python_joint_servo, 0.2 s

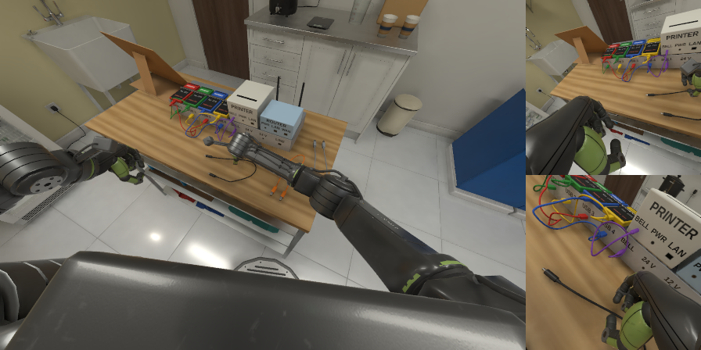R joints 54 -12 -72 56 18 -63 70, 541 178 20, -2 19 -98, 100 5 -1, 10, tips 17 29 107, 18 64 108, 6 44 74, -10 40 66, -21 39 60. L joints 102 112 -105 143 58 -61 68, 323 375 195, 10 -23 -97, -90 -43 1, 9, tips 18 -30 106, 18 -64 108, 6 -43 74, -10 -40 67, -21 -39 59. Torso joints 467. Base. Head 7 57. Camera 91 12 603, 54 6 -84, 12 -99 0
right.servo_j([0.942, -0.213, -1.251, 0.972, 0.310, -1.106, 1.226])
right.gripper.move(0.010)
right.move_thumb(0.017, 0.029, 0.107)
right.move_index(0.018, 0.064, 0.108)
right.move_middle(0.006, 0.044, 0.074)
right.move_ring(-0.010, 0.040, 0.066)
right.move_little(-0.021, 0.039, 0.060)
left.servo_j([1.780, 1.963, -1.837, 2.496, 1.007, -1.069, 1.187])
left.gripper.move(0.009)
left.move_thumb(0.018, -0.030, 0.106)
left.move_index(0.018, -0.064, 0.108)
left.move_middle(0.006, -0.043, 0.074)
left.move_ring(-0.010, -0.040, 0.067)
left.move_little(-0.021, -0.039, 0.059)
torso.move(0.467)
base.move(0.000, 0.000, 0.000)
head.move(0.122, 0.991)

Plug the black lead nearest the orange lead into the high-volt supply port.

right.servo_j([0.961, -0.220, -1.316, 0.906, 0.350, -1.039, 1.256])
right.move_index(0.017, 0.065, 0.108)
right.move_middle(0.006, 0.044, 0.075)
left.move_index(0.017, -0.065, 0.107)
left.move_middle(0.006, -0.043, 0.075)
left.move_ring(-0.010, -0.041, 0.066)
